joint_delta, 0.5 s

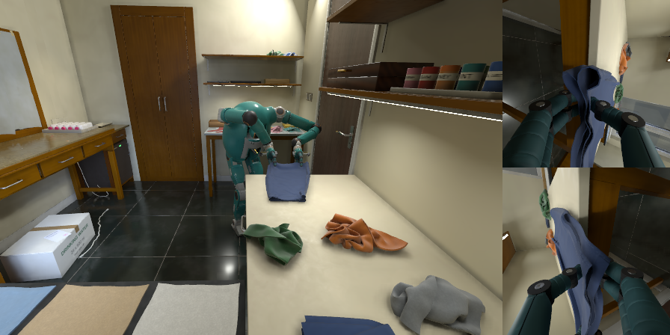R joints 122 22 -117 119 -141 104 150, 499 -48 825, 87 -24 -44, -43 10 -90, 0, tips 0 -8 143, 12 9 145, -12 9 145. L joints 67 66 -65 123 0 -48 -102, 570 114 821, 81 -39 -44, 39 -20 90, 0, tips 0 8 143, 12 -9 145, -12 -9 145. Torso joints 398. Base. Camera 1688 -820 1347, -83 42 -36, 44 90 1

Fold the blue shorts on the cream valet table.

R513503565534586495498499t500507496i500494497m500494497 L539558483574620451471500t500478487i500518491m500518491 B500500500
